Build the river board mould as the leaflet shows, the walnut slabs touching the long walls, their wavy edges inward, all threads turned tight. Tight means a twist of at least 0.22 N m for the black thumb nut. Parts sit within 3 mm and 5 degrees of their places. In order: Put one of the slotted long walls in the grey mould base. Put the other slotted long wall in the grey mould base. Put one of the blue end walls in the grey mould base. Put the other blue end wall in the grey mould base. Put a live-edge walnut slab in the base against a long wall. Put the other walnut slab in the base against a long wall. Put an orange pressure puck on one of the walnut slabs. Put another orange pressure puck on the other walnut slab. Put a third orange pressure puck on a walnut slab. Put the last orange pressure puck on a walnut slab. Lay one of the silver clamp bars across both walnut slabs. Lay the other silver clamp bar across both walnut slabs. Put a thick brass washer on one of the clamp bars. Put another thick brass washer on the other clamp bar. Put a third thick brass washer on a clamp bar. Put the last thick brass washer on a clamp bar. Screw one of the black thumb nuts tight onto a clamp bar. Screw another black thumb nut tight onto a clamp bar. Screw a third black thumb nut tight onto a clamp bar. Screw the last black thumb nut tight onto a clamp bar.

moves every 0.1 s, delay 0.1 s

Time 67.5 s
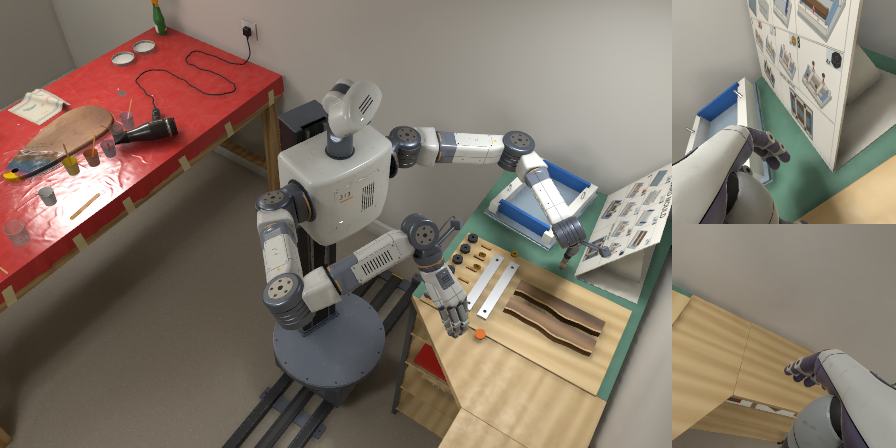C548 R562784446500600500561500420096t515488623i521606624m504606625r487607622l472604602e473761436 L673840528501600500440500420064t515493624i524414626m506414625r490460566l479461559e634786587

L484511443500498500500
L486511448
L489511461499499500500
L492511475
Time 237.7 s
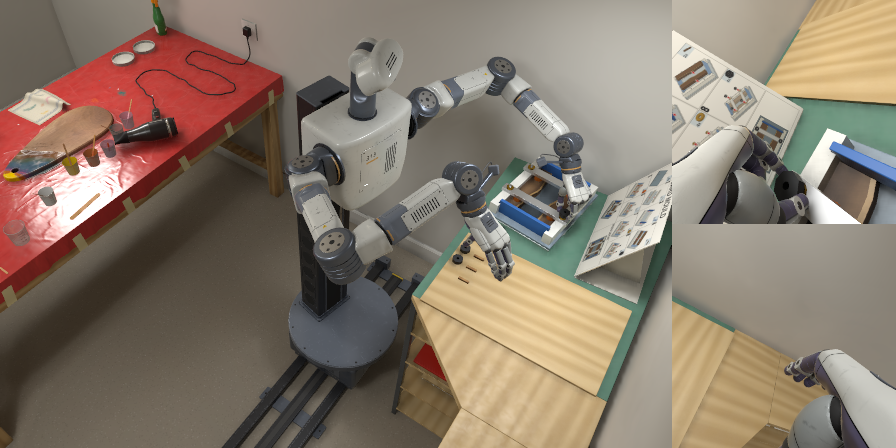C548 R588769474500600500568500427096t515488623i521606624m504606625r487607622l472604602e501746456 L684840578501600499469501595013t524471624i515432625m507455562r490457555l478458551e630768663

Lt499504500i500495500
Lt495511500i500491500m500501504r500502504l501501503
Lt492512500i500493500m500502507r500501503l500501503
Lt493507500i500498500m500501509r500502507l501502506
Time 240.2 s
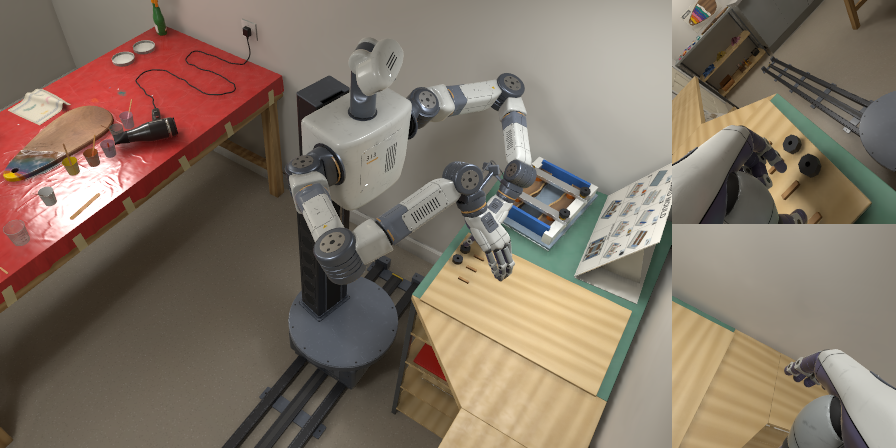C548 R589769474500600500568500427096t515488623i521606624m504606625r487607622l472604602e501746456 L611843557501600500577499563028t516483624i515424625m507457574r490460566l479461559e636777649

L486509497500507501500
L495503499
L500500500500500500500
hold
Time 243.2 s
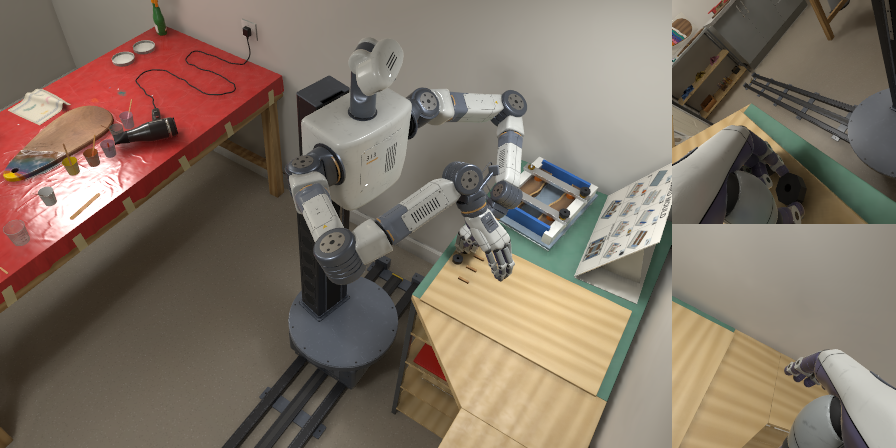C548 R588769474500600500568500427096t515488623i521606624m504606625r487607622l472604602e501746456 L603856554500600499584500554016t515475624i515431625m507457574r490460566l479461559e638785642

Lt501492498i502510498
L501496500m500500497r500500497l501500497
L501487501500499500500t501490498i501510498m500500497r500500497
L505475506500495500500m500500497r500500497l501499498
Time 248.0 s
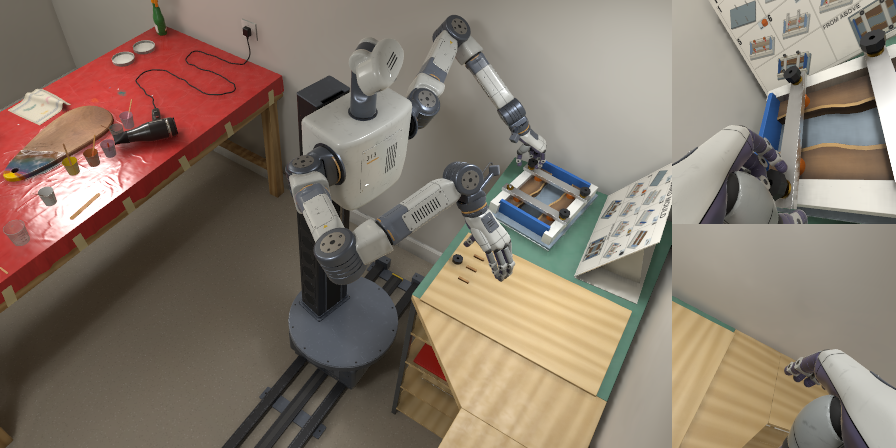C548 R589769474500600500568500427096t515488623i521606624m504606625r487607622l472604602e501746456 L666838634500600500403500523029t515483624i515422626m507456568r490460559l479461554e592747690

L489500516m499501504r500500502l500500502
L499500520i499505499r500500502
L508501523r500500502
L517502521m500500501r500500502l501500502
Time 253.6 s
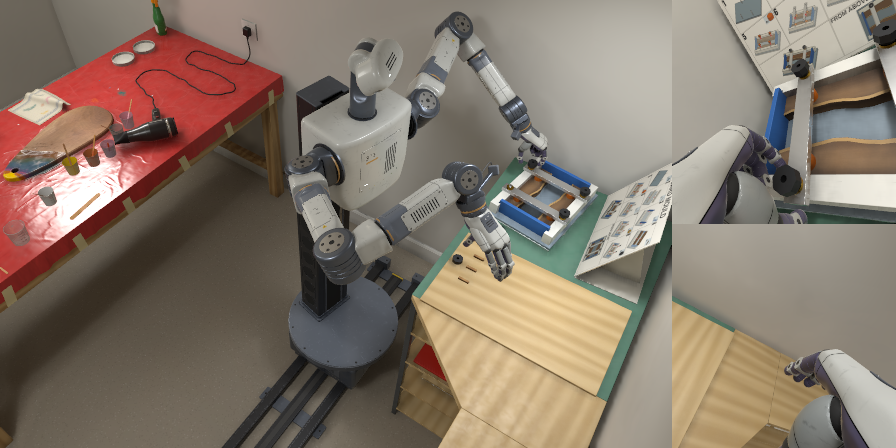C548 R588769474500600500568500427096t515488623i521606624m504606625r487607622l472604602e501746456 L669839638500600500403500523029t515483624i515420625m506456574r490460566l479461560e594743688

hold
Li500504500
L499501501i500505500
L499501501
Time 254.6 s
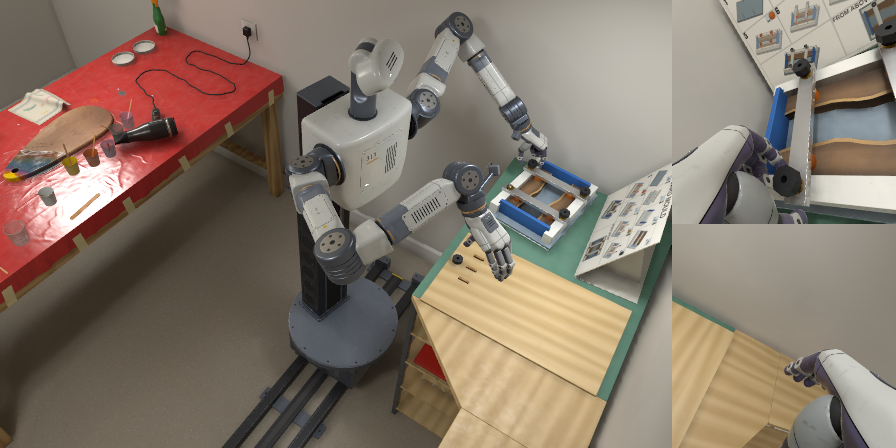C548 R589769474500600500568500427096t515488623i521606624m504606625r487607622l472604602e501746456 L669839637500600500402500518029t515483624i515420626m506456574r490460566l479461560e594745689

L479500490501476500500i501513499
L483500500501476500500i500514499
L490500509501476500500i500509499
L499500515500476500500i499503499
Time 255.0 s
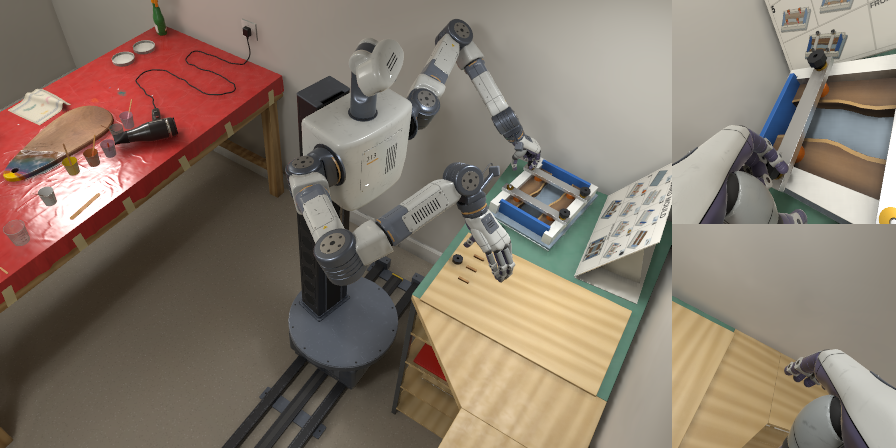C548 R588769473500600500568500427096t515488623i521606624m504606625r487607622l472604602e501746456 L661839632500600500401500486025t515483624i516428625m506456574r490460566l479461560e595750689

L506501517500475501500i499498500
L513502514500475501500i498494501e514510495
L518502508501475501500i498490502e521515491
L521502498501476500500i498487502
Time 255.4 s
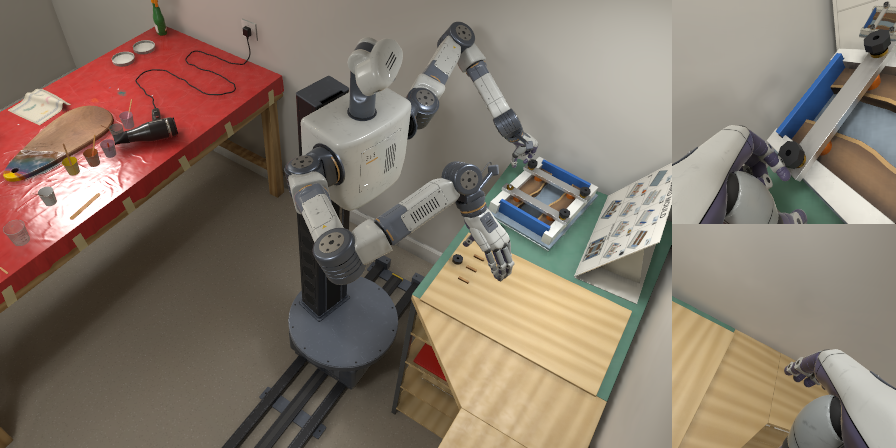C548 R588769474500600500568500427096t515488623i521606624m504606625r487607622l472604602e501746456 L662839638500600500412500453021t515482624i516436623m506456574r490460566l479461560e598753688

L520501489500476500500i499488501
L517500480500477500500i500492500
L513500474500477500500i501496500
L506500473500477500500i501501500
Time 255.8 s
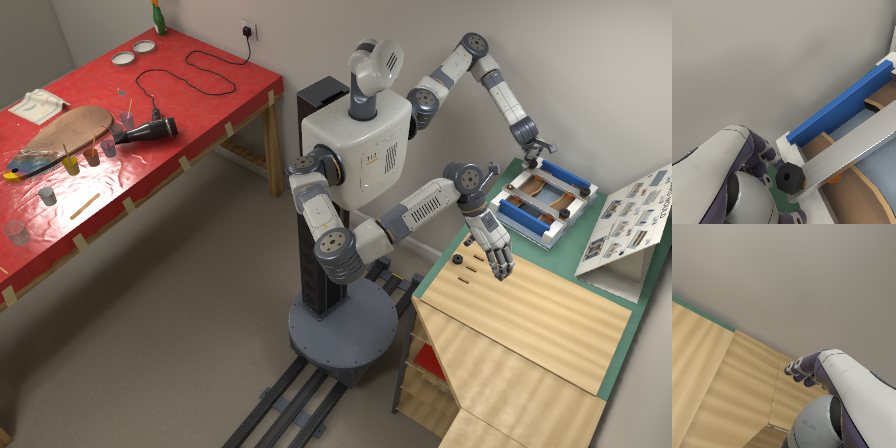C548 R589769474500600500568500427096t515488623i521606624m504606625r487607622l472604602e501746456 L670839635500600500433500426029t515482624i514420625m506456574r490460566l479461560e611759681

L501499476500476500500i501505500
L494500484500477501500i501510500
L489500492500476501500i499513500
L484500503501476501500i498514500
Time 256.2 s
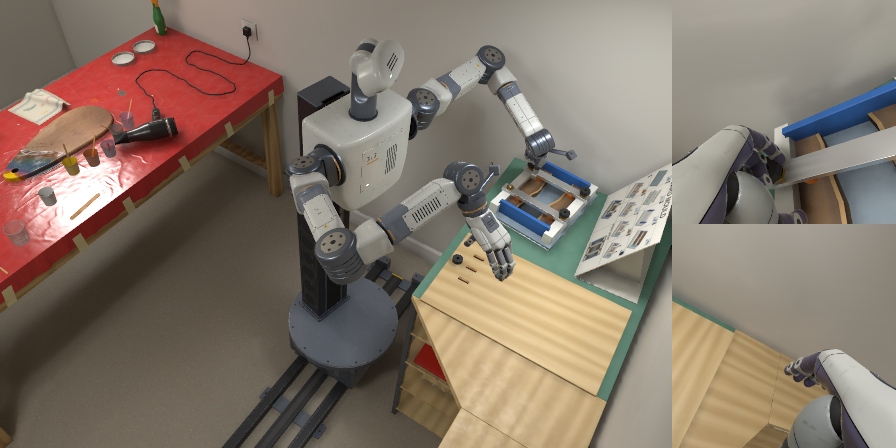C548 R589769474500600500568500427096t515488623i521606624m504606625r487607622l472604602e501746456 L672839626500600500460500408033t515483624i518413625m506456574r490460566l479461560e622764672

L482500512501475501500i495513499
L487500521500474501500
L498502523500474501500i496493501
L510503518500475501500i497491501
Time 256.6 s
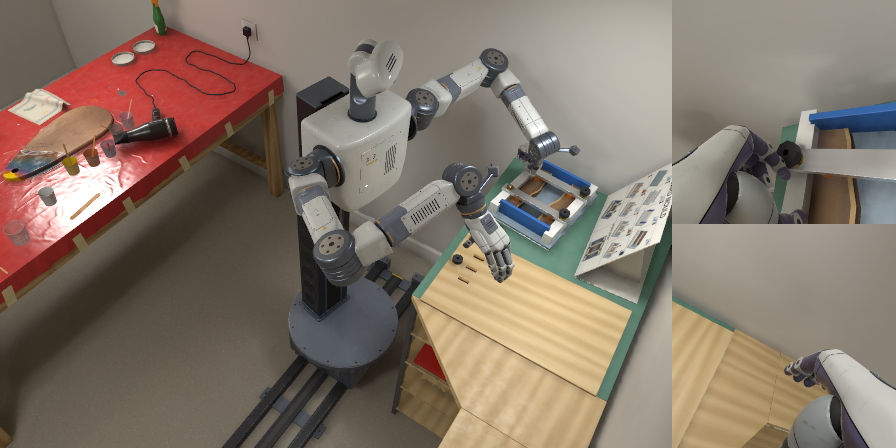C548 R588769473500600500568500427096t515488623i521606624m504606625r487607622l472604602e501746456 L666838629500600500492500400022t515483624i516435624m506456574r490460566l479461560e624765670

L520503513500475500500i497488501
L525502504500476500500i498492500
L527500500500478500500i499496500
L519500504500486500500i500499500
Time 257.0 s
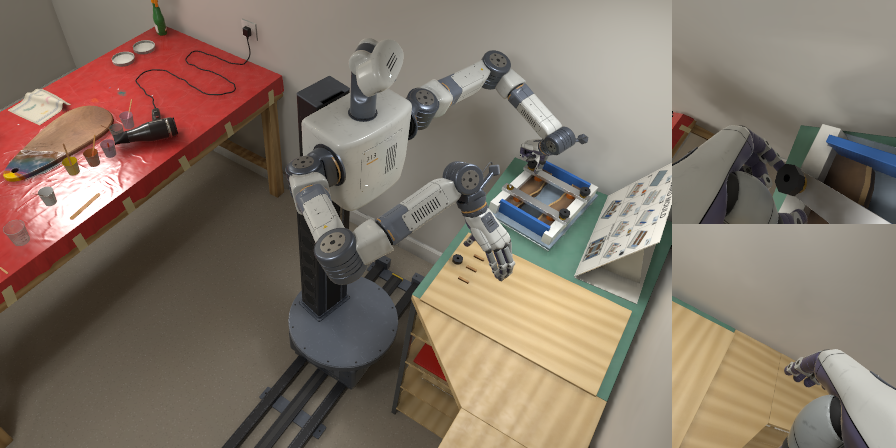C548 R589769474500600500568500427096t515488623i521606624m504606625r487607622l472604602e501746456 L672839635500600500528500404028t515482624i513422625m506456574r490460566l479461560e627766667

L509500510i501504500
L492500509i501505500
L480500504i501504500
L482500501
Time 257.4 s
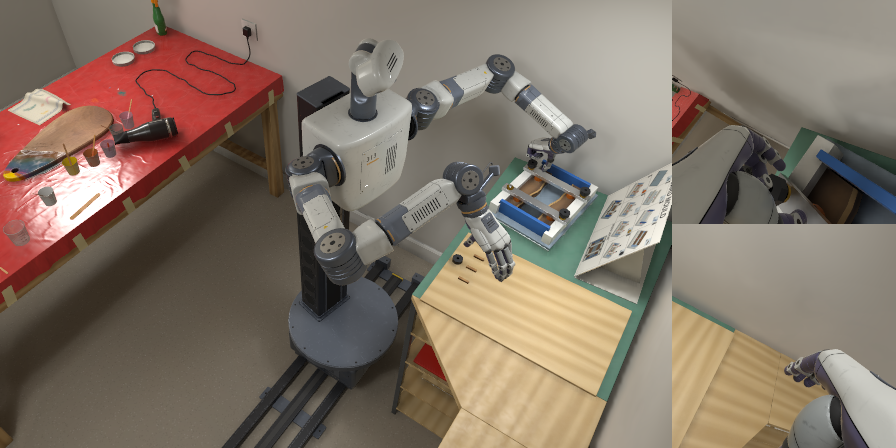C548 R589769474500600500568500427096t515488623i521606624m504606625r487607622l472604602e501746456 L676839637499600500539501408029t515483624i514421625m506457574r490460566l479461560e628767665

Li501501500
hold
hold
hold
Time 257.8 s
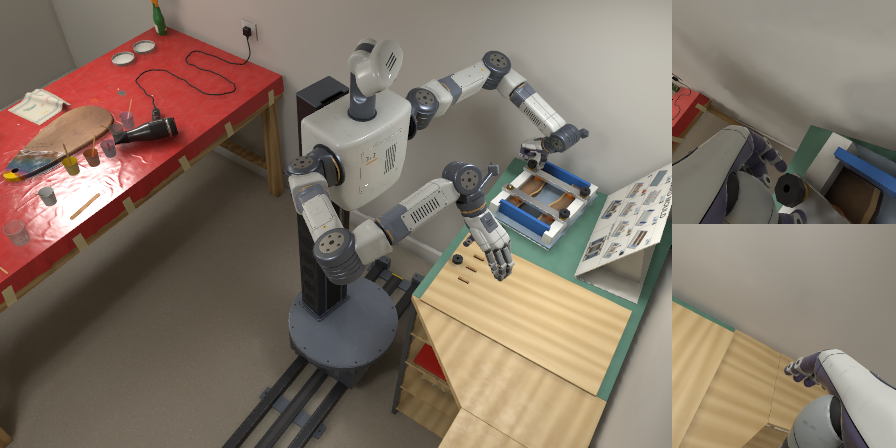C548 R588769474500600500568500427096t515488623i521606624m504606625r487607622l472604602e501746456 L671839637500600500539500408028t515483624i515423625m506457574r490460566l479461560e626766667

hold
Lt500495500i500505500
hold
Li500505500
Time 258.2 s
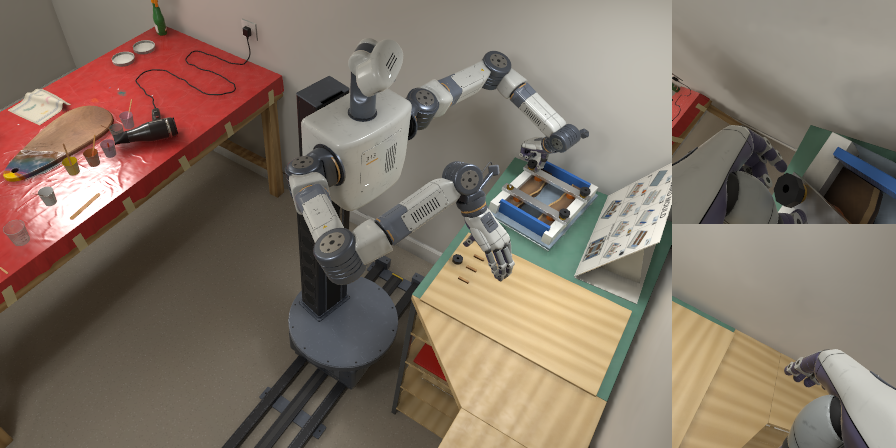C548 R588769474500600500568500427096t515488623i521606624m504606625r487607622l472604602e501746456 L672839637500600500539500408026t515482624i515424625m506457574r490460566l479461560e626766667

Lt500496500i500505500
Lt500496500
Lt500496500i500505500
Lt500501500i500505500
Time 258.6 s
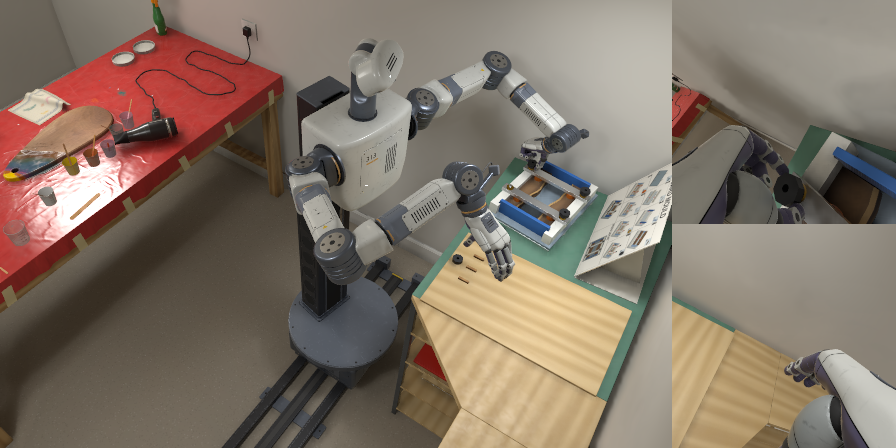C548 R589769474500600500568500427096t515488623i521606624m504606625r487607622l472604602e501746456 L672839637500600500539500408018t515476625i515430625m506457574r490460566l479461560e626766667

Lt500501500i500505500
Lt501483496i502515496m500500499r500500499l500500499
Lt503466488i505530487m500500497r500500497l501500497
L500500499t505455478i507541477
Lt505456479i508540478m500500497r500500497l501499497
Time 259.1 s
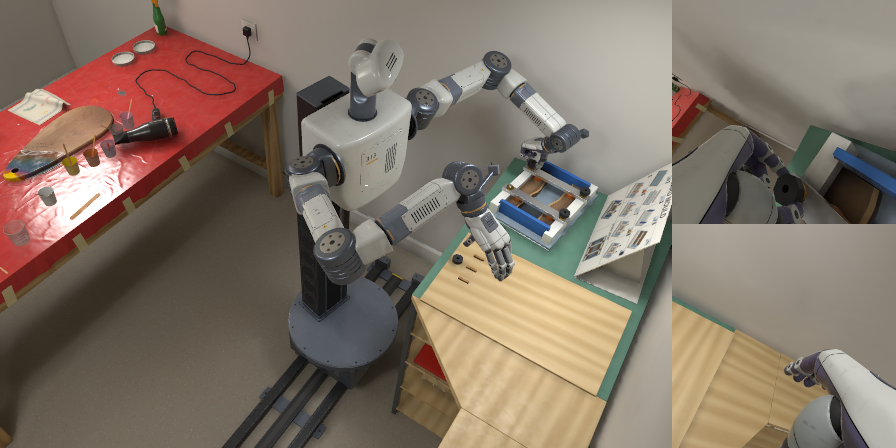C548 R589769474500600500568500427096t515488623i521606624m504606625r487607622l472604602e501746456 L672839637500600500539500408014t515474624i515434625m506456572r490460564l479461558e626766667

L500499499500508500500t506456478i509541477m500500497r500500497l501500497
L500499500500523500500t506457479m500500497l500500498
L500499501499535500500m500500497r500500497l500500498
L500499501499539500500
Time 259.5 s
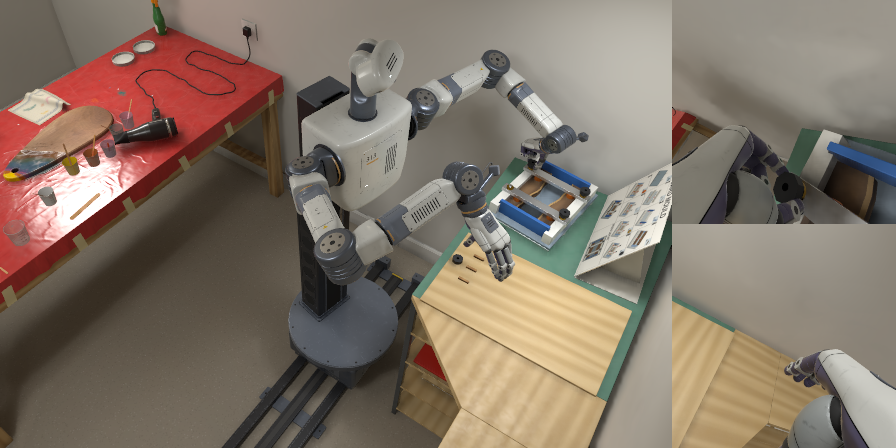C548 R589769474500600500568500427096t515488623i521606624m504606625r487607622l472604602e501746456 L672839637499600500519500402013t517472624i515433625m506456569r490460561l479461555e625765668

L500499501500539500500t502458479m500500497r500499497l500499498
L501499500500539500500
L501499500500539500500m500500497l500499498e478492521
L500499500499539499500
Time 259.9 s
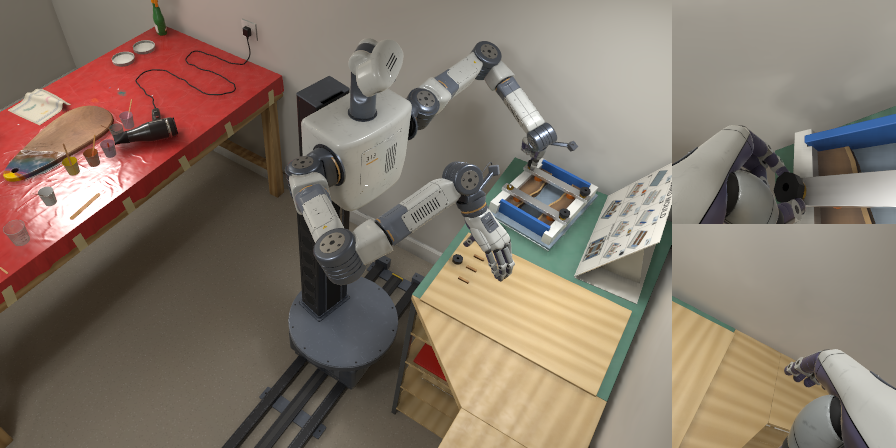C548 R589769474500600500568500427096t515488623i521606624m504606625r487607622l472604602e501746456 L672839637499600500464500407013t518472624i515433625m506456565r490459558l479460552e619762675

L500499500499539499500t501458479m500499498r500499499l500499499
L501499500499539500500
L501499500499539500500e472490517
L501499500499540500500t500458479i509543476r499499499l500499500
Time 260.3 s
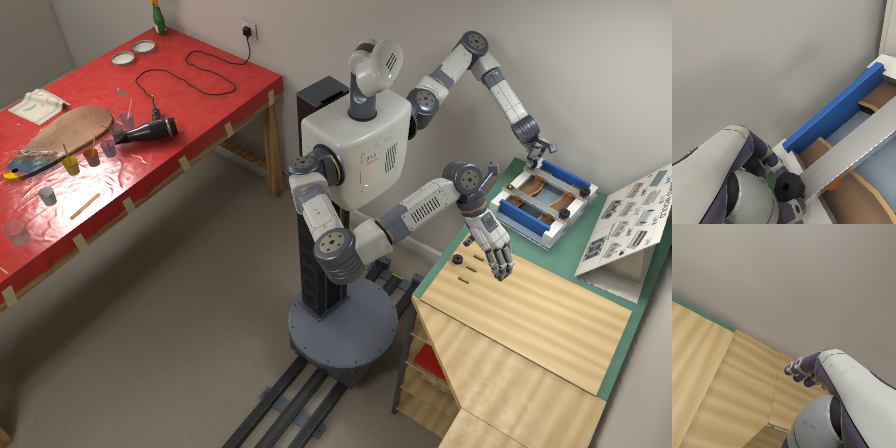C548 R588769474500600500568500427096t515488623i521606624m504606625r487607622l472604602e501746456 L671839637499600500420499440013t519472624i515433625m506455563r490458557l478459551e609757683

L500499499499534499500
L500499499499524499500t497458479r500499499
L501499498499517500500
L501499498500514500500
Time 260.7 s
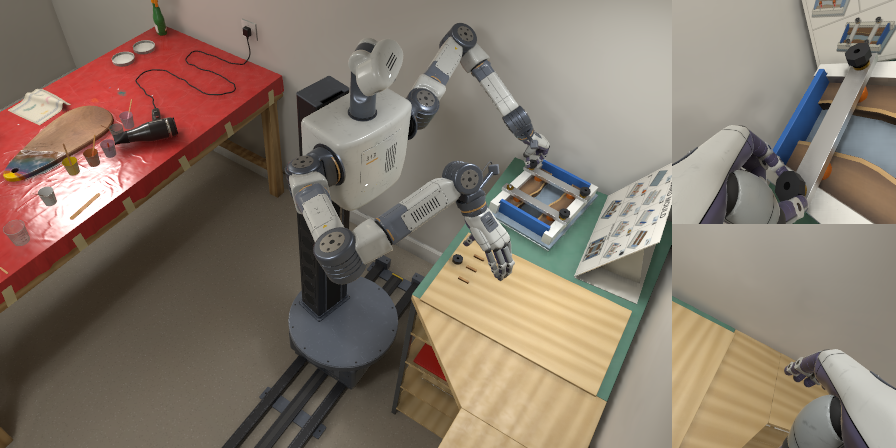C548 R588769474500600500568500427096t515488623i521606624m504606625r487607622l472604602e501746456 L671840638500600500403500478012t522472624i515433625m506455563r490457556l478458551e599753688

L501499498500513500500t494459480
L501499498499514500500
L500499498499514500500
L500500499500497500500
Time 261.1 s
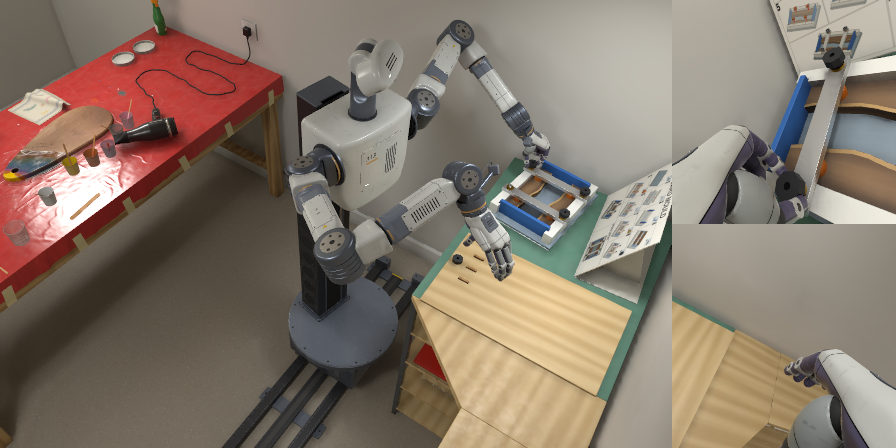C548 R588769474500600500568500427096t515488623i521606624m504606625r487607622l472604602e501746456 L672839638500600500400500496013t522472624i515433625m506455563r490457556l478458551e597751689

Lt492459479i508544475
hold
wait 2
Lt495470488i506534485
L501499500t498491498i502511498
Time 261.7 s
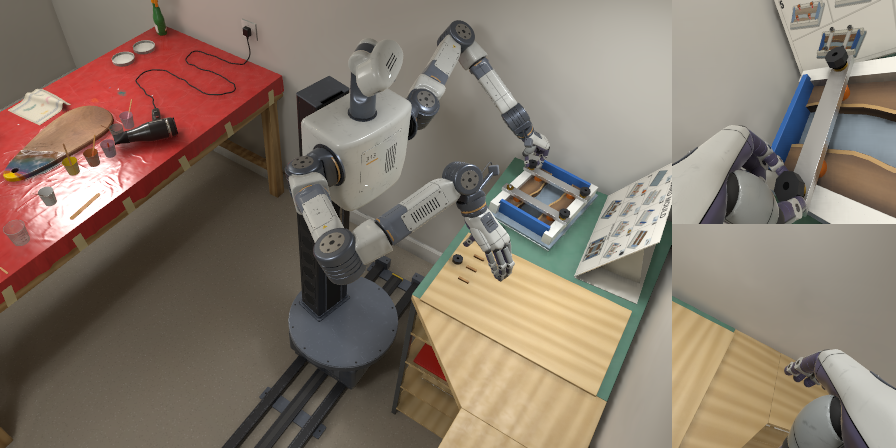C548 R588769474500600500568500427096t515488623i521606624m504606625r487607622l472604602e501746456 L671840638500600501400500491013t520471624i515433625m506455563r490457556l478458551e597751689

Lt500501500i500499500
L500499500t500503500i500496500
L500498500t499505500i500494500m500500501r500500501
L499496500t496510500i500489500m500501505r500501502l500500503
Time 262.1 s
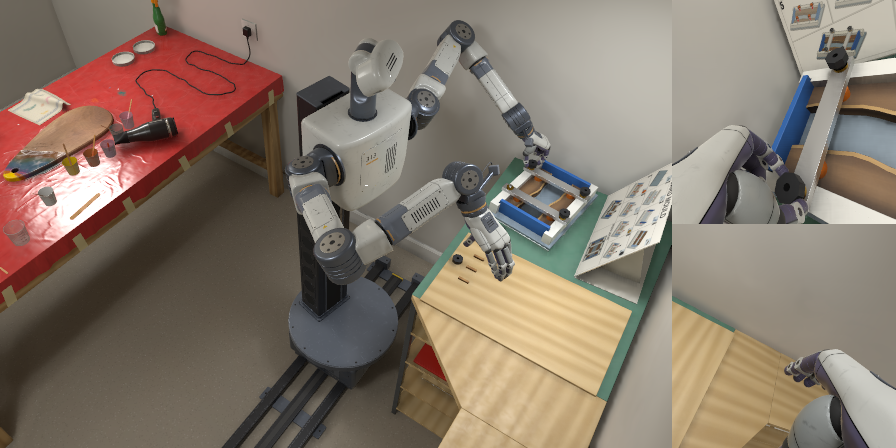C548 R589769474500600500568500427096t515488623i521606624m504606625r487607622l472604602e501746456 L672839637500600501400500491018t520475624i515430625m506455563r490457556l478458551e597751689

L499489500t495509500i500495500m500500506r500502506l501502505
L497480498500502500500t496504500m500500506r500501504l501503506
L491470489500510500500m500500506
L482467479500517500500m500501505r500502503l500500502
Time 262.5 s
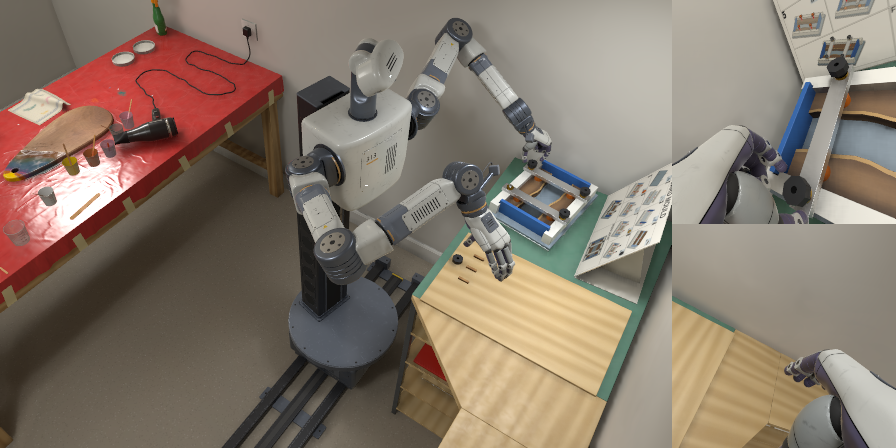C548 R589769474500600500568500427096t515488623i521606624m504606625r487607622l472604602e501746456 L671833637500600501400500493029t516484624i515423625m506456570r490459561l479460557e595749689

L475475469500525500500r500502503l500500502e484489504
L471489464500529501500r500501503e491492502
L469500462500531501500r500500502
L469506462499532501500
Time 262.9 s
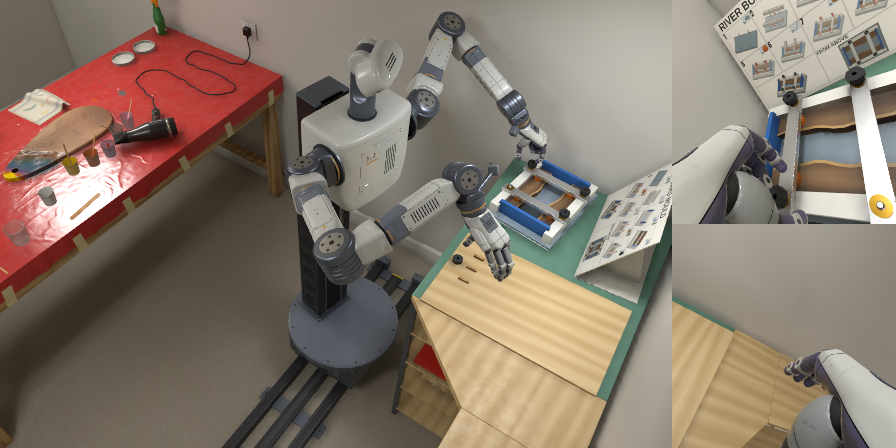C548 R588769474500600500568500427096t515488623i521606624m504606625r487607622l472604602e501746456 L660825624500600501404499529028t515483624i515423625m506457574r490461564l478461559e589745691

L469508462499532500500r500499501
L469507462499531500500r500499501
L468507461499531501500e517497492
L468507461499532501500e521500490
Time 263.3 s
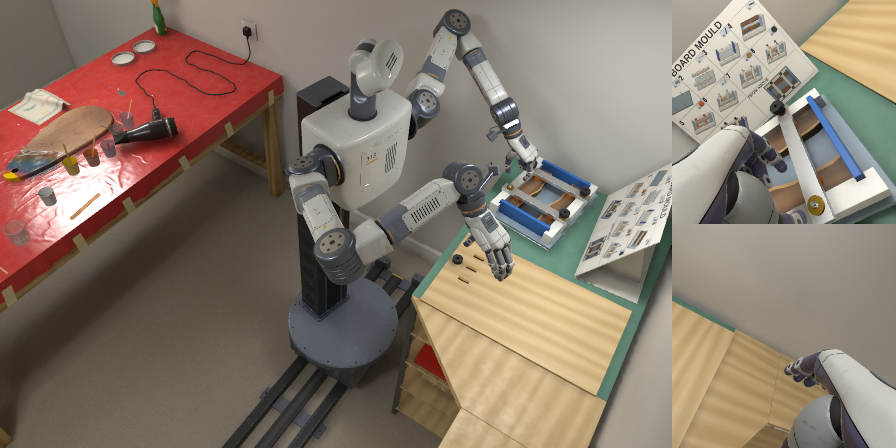C548 R588769474500600500568500427096t515488623i521606624m504606625r487607622l472604602e501746456 L647827608500600501427500568028t515483624i515423625m506457574r490460566l478461559e592742689

L469507462500532501500e524503490
L469507462500532500500
L469508462499531500500
L468508462499532501500
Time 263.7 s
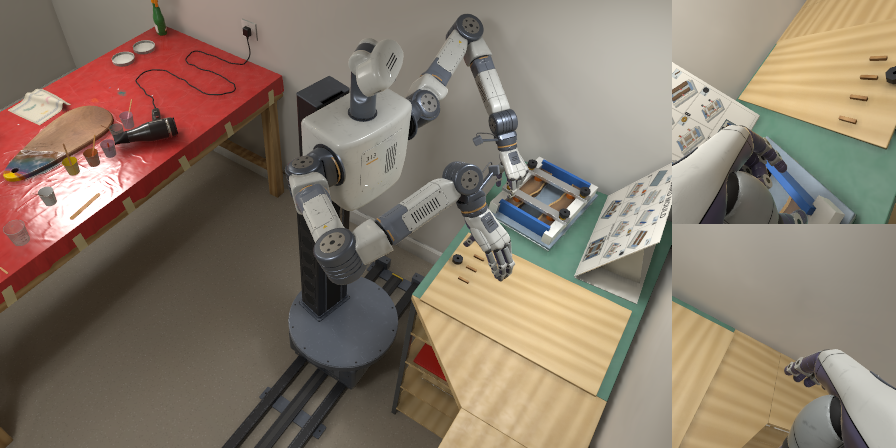C548 R589769474500600500568500427096t515488623i521606624m504606625r487607622l472604602e501746456 L634830592500600501465499594028t515483624i515423625m506457574r490460566l478461559e602743684

L469507462500531501500
L469506461500531500500
L469507461499531500500
L469507463499531500500
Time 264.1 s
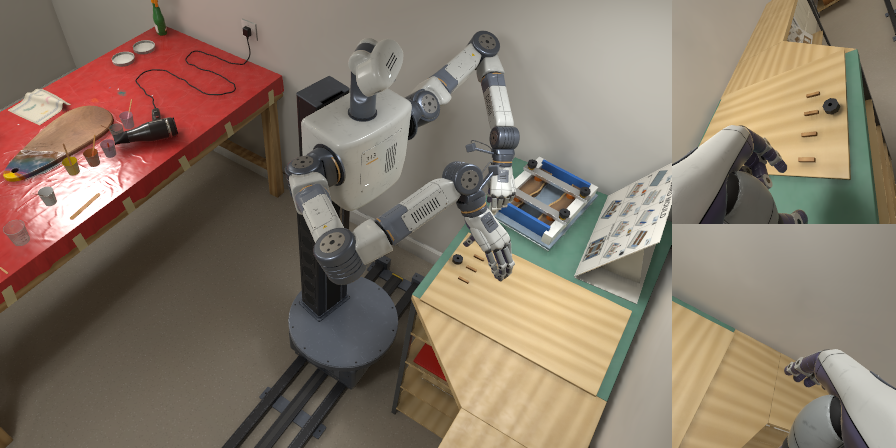C548 R589769474500600500568500427096t515488623i521606624m504606625r487607622l472604602e501746456 L621833576500600501509499600028t515483624i515423625m506457574r490460566l478461559e616753677

L469507462500531500500
L468506462500532500500
L469507461500532501500
L469509462500531501500e525542444
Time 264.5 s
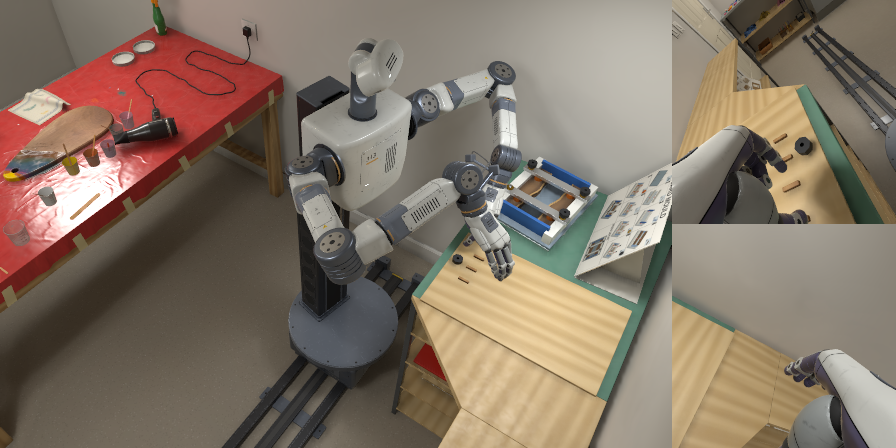C548 R589769474500600500568500427096t515488623i521606624m504606625r487607622l472604602e501746456 L608836560500600500552500585028t515483624i515423625m506457574r490460566l478461559e630772662

L470513463499529500500e520536441
L473518467499527500500e513533444
L481520478500519500500
L490519489500510500500
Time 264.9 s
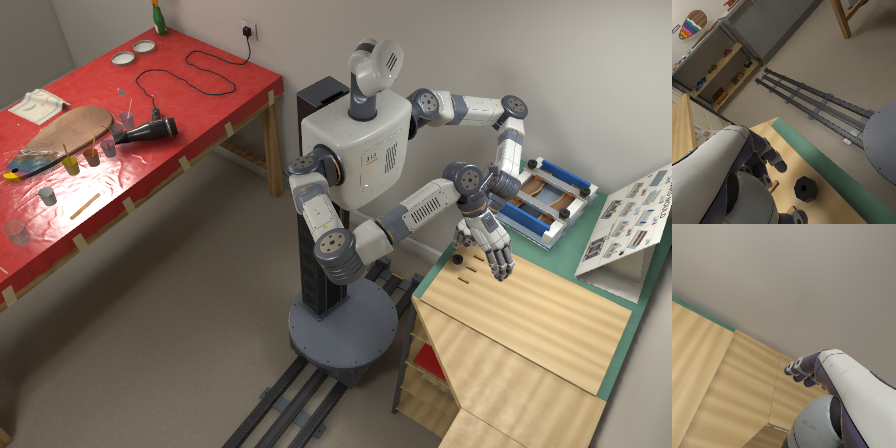C548 R588769474500600500568500427096t515488623i521606624m504606625r487607622l472604602e501746456 L597842546499600500582500558028t515483624i515423625m506457574r490460566l478461559e638788638

L496513496
hold
hold
L500500500
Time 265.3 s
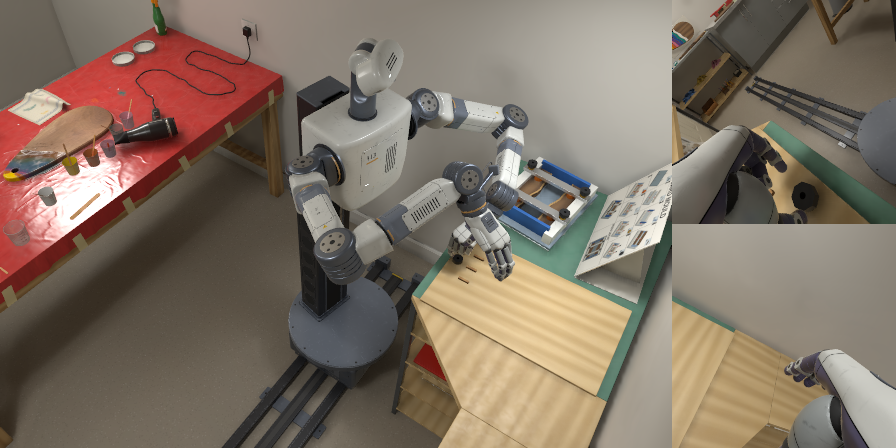C548 R589769474500600500568500427096t515488623i521606624m504606625r487607622l472604602e501746456 L595846544500600500585500553028t515483624i515423625m506457574r490460566l478461559e639793632

L500502500
L501510499
L501519499
L500524499
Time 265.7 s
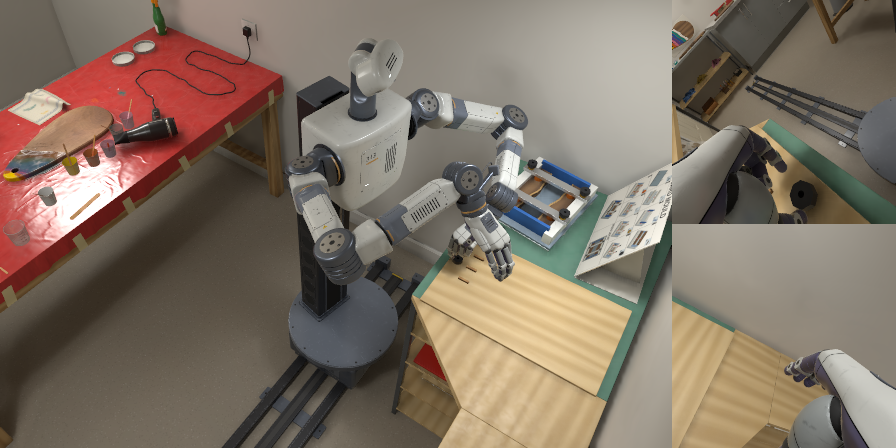C548 R588769474500600500568500427096t515488623i521606624m504606625r487607622l472604602e501746456 L595849544500600500585500553028t515483624i515423625m506457574r490460566l478461559e638793632

L500523500
L500515500500500499500
hold
hold
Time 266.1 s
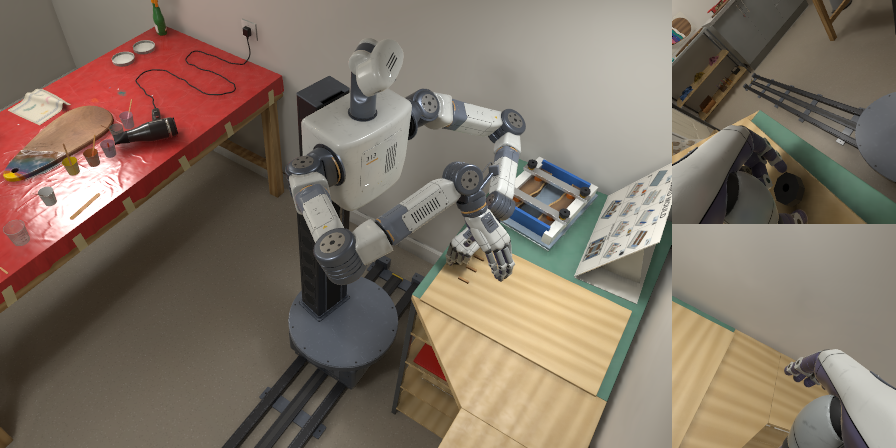C548 R589769474500600500568500427096t515488623i521606624m504606625r487607622l472604602e501746456 L595857544500600500584500553028t515483624i515423625m506457574r490460566l478461559e637797632

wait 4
L501500500
hold
hold
hold
Lt499495500i500505500
hold
Lt500495500i500505500
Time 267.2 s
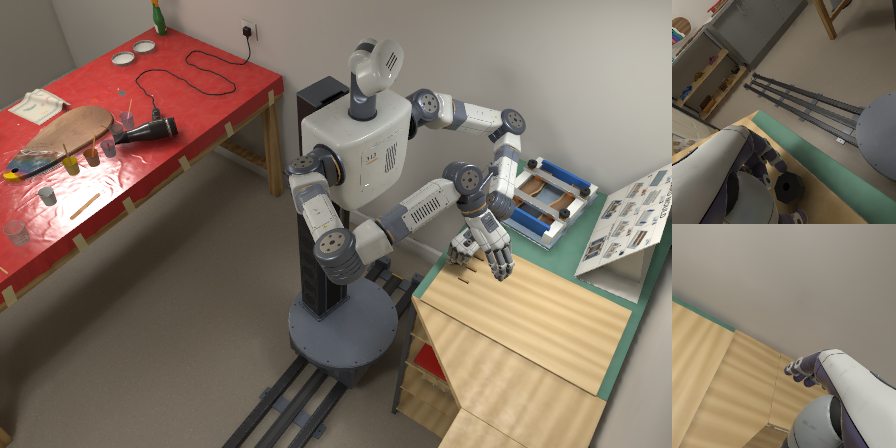C548 R589769474500600500568500427096t515488623i521606624m504606625r487607622l472604602e501746456 L596857543500600500584500554026t515482624i515425625m506457574r490460566l478461559e637796632

Lt500496500i500505500
Lt500496500i500505500
Lt500496500i500505500
Lt500495500i500505500
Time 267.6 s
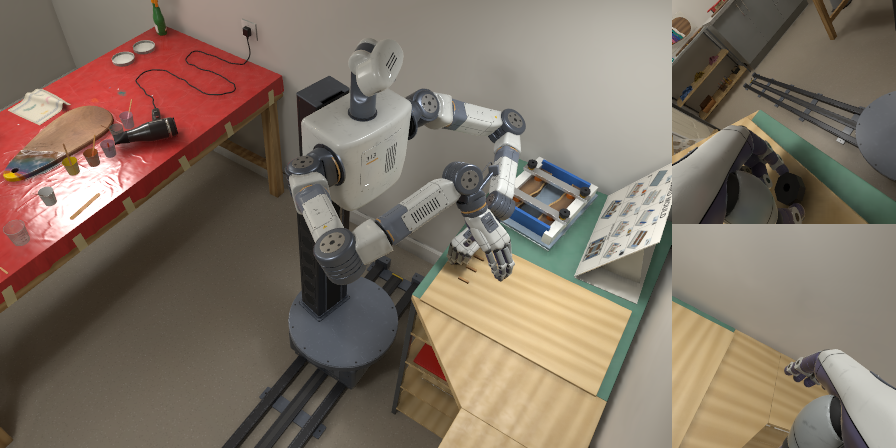C548 R588769474500600500568500427096t515488623i521606624m504606625r487607622l472604602e501746456 L596857543500600500584500554017t515476625i515431625m506457574r490460566l478461559e637796632

Lt500498499i500503499
Lt501494498i501507498m500500499r500500499l501500499
Lt501490497i502510497m500500497r500500497l501500497
L502498503500498500500
L507496508500494500500i501509498m500500497r500500497l501500497
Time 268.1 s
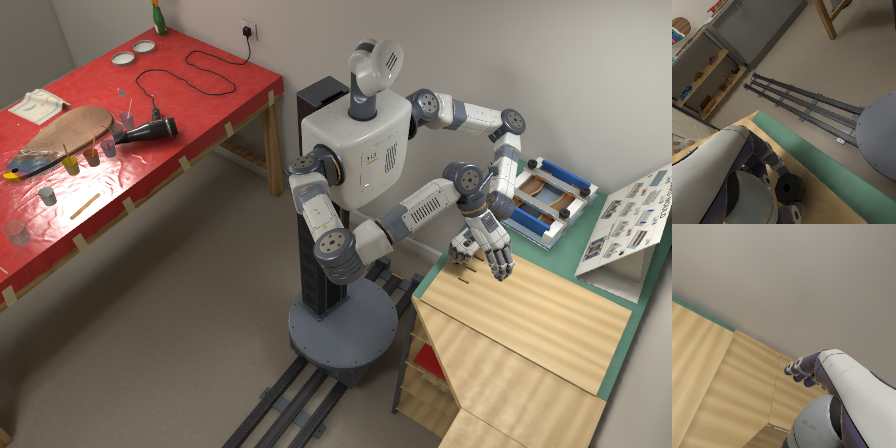C548 R589769474500600500568500427096t515488623i521606624m504606625r487607622l472604602e501746456 L596857544500600500584500554015t515475624i516433625m506457572r490460564l479461557e637797632

L513493517500487500500m500500497r500500497
L520489526500480500500m500500497l500500498
L525486534500475500500m500500497r500500497l500500498
L529484537500472500500
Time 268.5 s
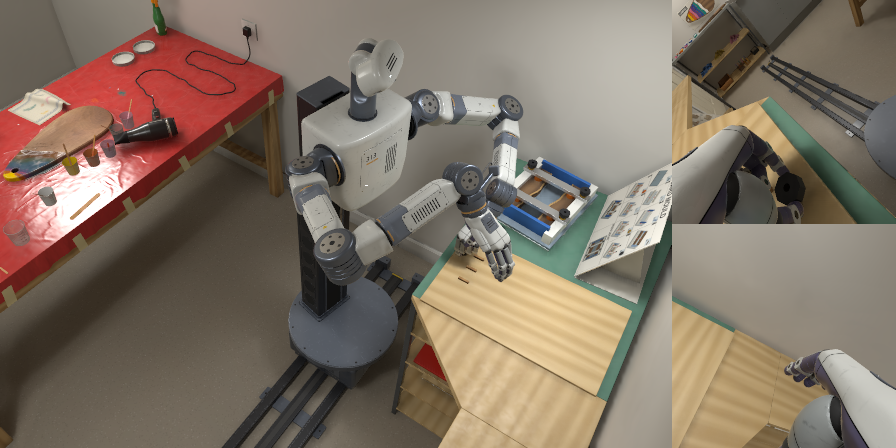C548 R589769474500600500568500427096t515488623i521606624m504606625r487607622l472604602e501746456 L602853551501600500571500571015t515474624i515433625m506457568r491460561l479461554e636791642

L530483540500470500500m500500497r499499497l500499498
L530483539500469500500
L531483540500469500500
L530483539500470500500m500499498r500499499l500499499
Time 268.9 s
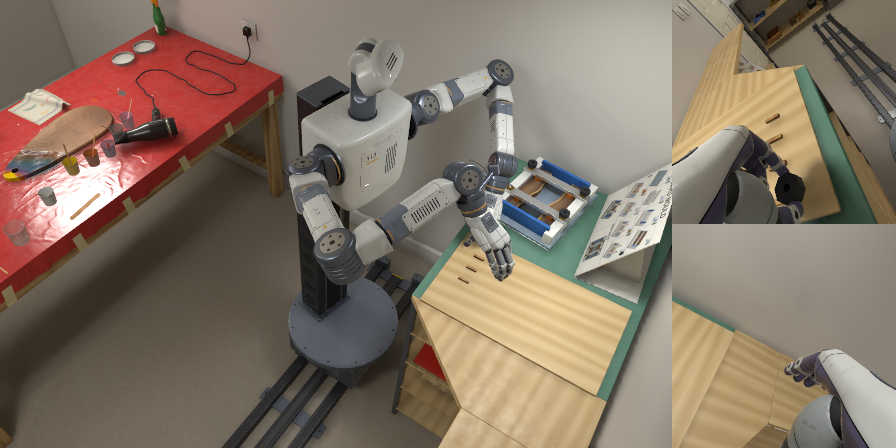C548 R589769474500600500568500427096t515488623i521606624m504606625r487607622l472604602e501746456 L614846568500600500535500594015t515474624i515433625m506457565r490459558l479460552e628771664

L531483540500470500500e467453531
L530483539500470500500e466457525
L531483539500470500500m500499499r500499499l500499499e466460520
L531484540500470500500e466465516
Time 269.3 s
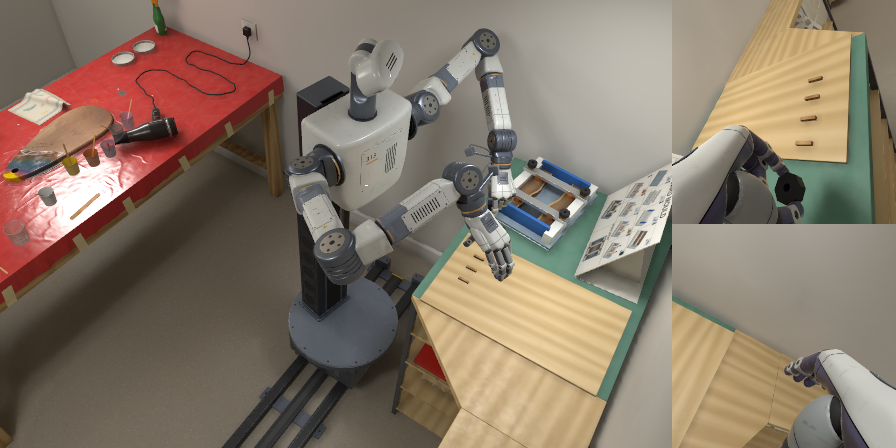C548 R588769474500600500568500427096t515488623i521606624m504606625r487607622l472604602e501746456 L627839584500600500492500600015t515474624i515433625m506456563r490459557l478459551e615751677

L531484539500469500500e465474517
L531484539500469500500e466482515
L530487539500470500500e469490514
L528493537500472500500e474499513
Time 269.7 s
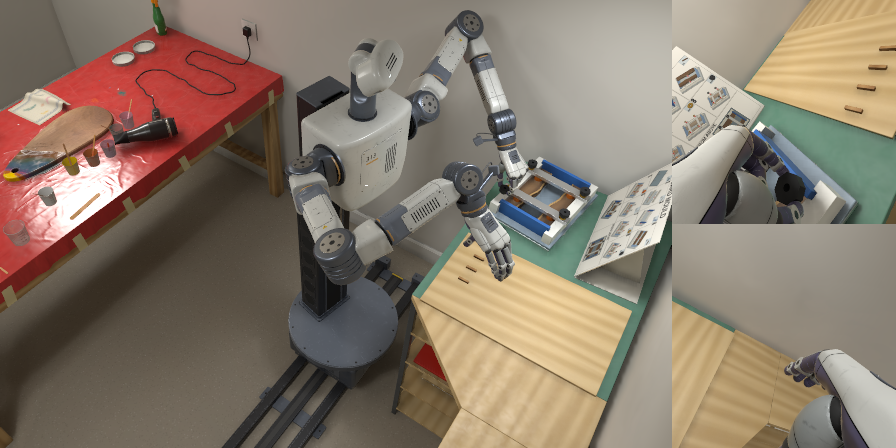C548 R588769474500600500568500427096t515488623i521606624m504606625r487607622l472604602e501746456 L640832601500600500450500587016t515474624i515433625m506455563r490458556l478458551e601739684

L523501529500478500500
L514511518501486500500
L508512509501493500500
L503507503
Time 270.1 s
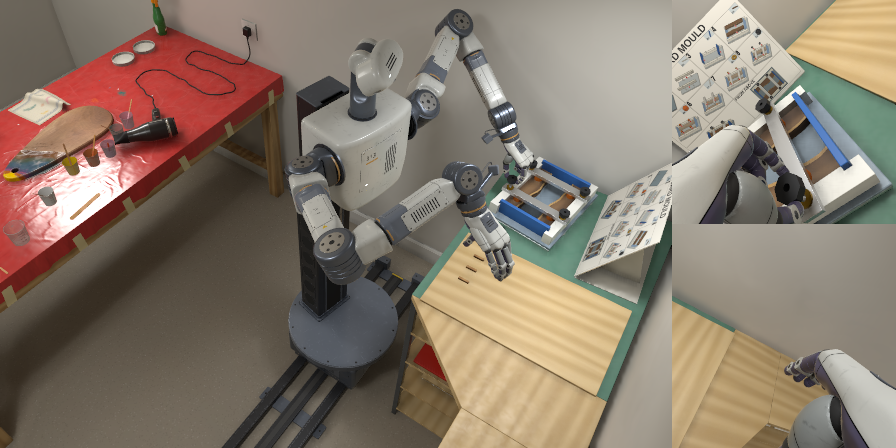C548 R588769474500600500568500427096t515488623i521606624m504606625r487607622l472604602e501746456 L648834611500600500428500569016t515474624i515433625m506455563r490458556l478458551e594741688

hold
hold
hold
hold
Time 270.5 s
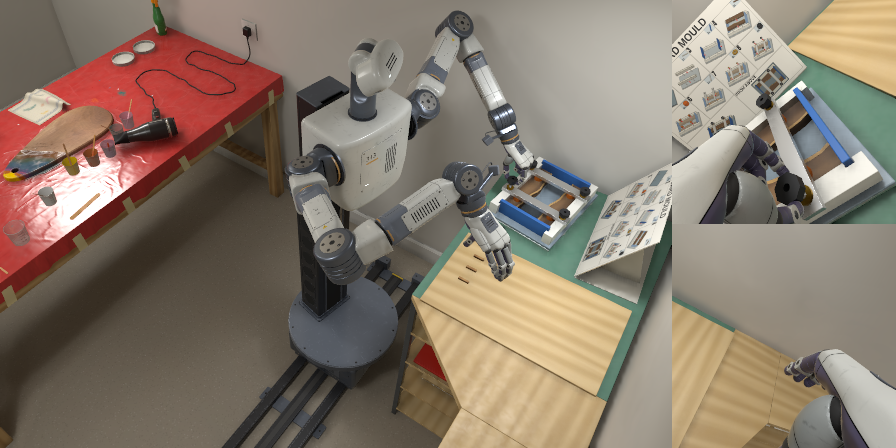C548 R588769474500600500568500427096t515488623i521606624m504606625r487607622l472604602e501746456 L648835612500600500428500569016t515474624i515433625m506455563r490458556l478458551e594742688

L500504500
L500507500
L500508500
L500507501500499500500
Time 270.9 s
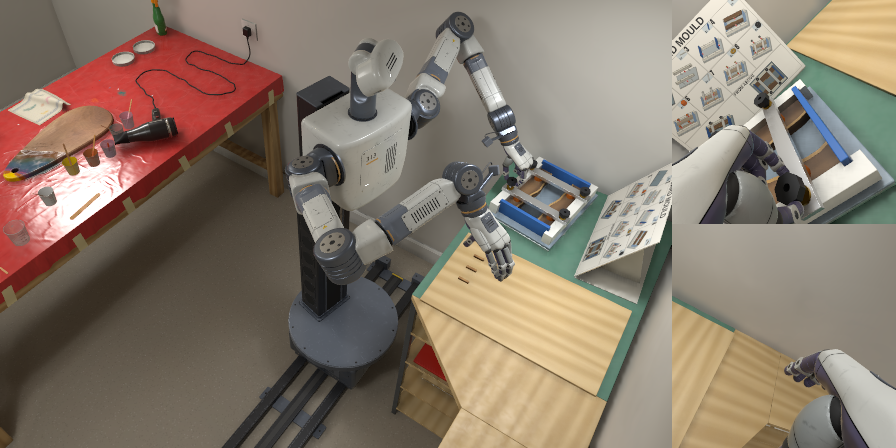C548 R589769474500600500568500427096t515488623i521606624m504606625r487607622l472604602e501746456 L648837612500600500428500569016t515474624i515433625m506455563r490458556l478458551e595743688

hold
L500501500
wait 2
Lt500495499i500505499
L500499500t500499500i500499500
L500499499t500502500i500498500
L498499499t500504500i500496500
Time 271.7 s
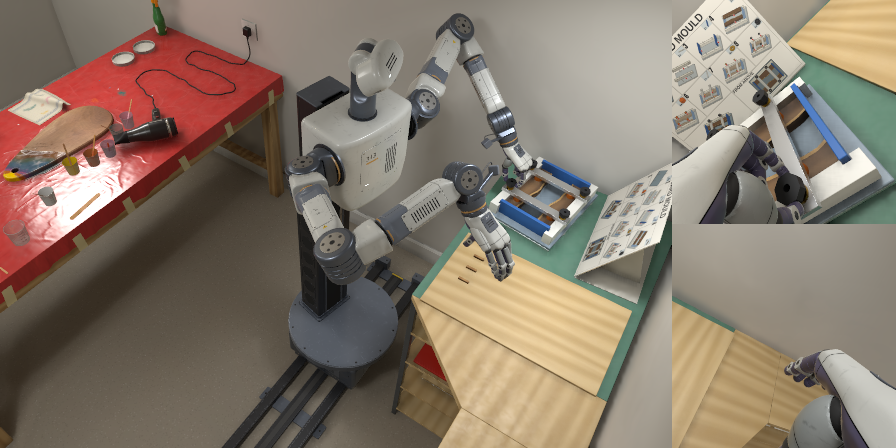C548 R588769474500600500568500427096t515488623i521606624m504606625r487607622l472604602e501746456 L648838612500600500427500569017t515475624i515432625m506455563r490458556l478458551e595744688

L487499498t500507500i500493500m500501503r500501502l500501501
L476499499m500501506r500503503l501503503
L474500506i500496500r500501506l500501504
L479500514m500500506r500500504l500500505
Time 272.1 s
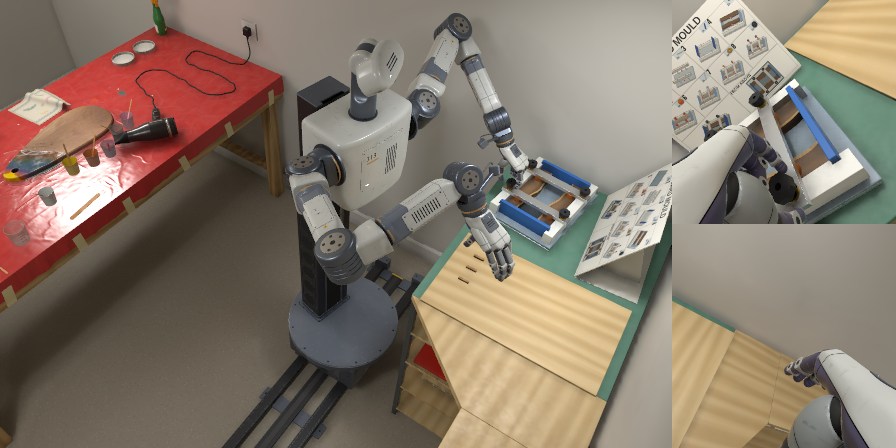C548 R589769474500600500568500427096t515488623i521606624m504606625r487607622l472604602e501746456 L643837611500600500427500569027t515481624i515424625m506456566r490459558l478459552e592745689

L489500519m500500506r500500503l501501504
L498501520r500500502l501501504
L509501518i499505499r500500502
L519501516r500500502
